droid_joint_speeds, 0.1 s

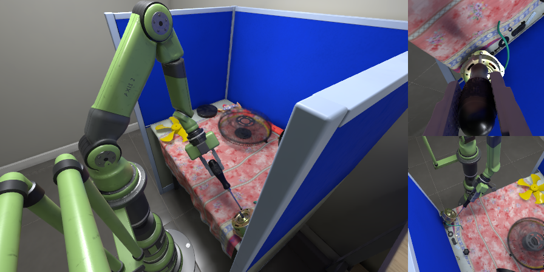R joints -7 33 140 -103 48 -167, 301 -119 149, 17 -64 -75, 90 -20 38, 31. Camera 47 -410 645, 42 63 -65, 83 -56 0

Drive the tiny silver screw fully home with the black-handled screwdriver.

[0.02, 0.05, -0.03, -0.04, 0.00, 0.03, 0.79]
